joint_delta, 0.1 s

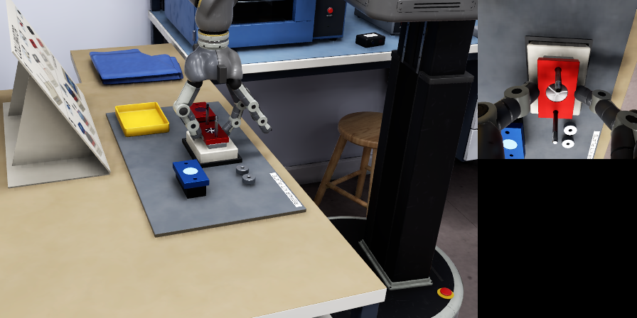R joints -15 50 20 100 -38 40 -146, 541 280 906, 0 0 -100, -99 -12 0, 43, tips 0 -35 176, 30 110 168, 0 31 177, -30 108 170. Torso joints 882. Camera 765 1437 1458, -21 -86 -47, -97 22 3

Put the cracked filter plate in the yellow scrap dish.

R500499500500500501500485t500512497i500492505m500483495r500498501
